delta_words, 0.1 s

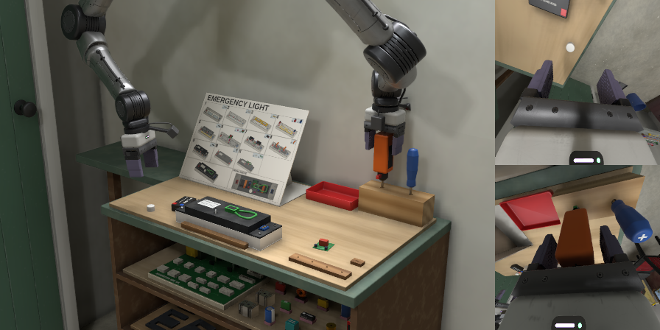R 358 536 1692, 1 100 1, 77 0 -64, 68. L -292 592 1706, 11 99 -4, -36 0 -93, 75. Base. Camera 737, 0 33 95, 100 1 0

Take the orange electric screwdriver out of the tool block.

R right 2 down 3 away 2 tipaway 0 L left 1 up 15 near 3 tipnear 1 ccw 3 tipright 1 open 19 B500500500
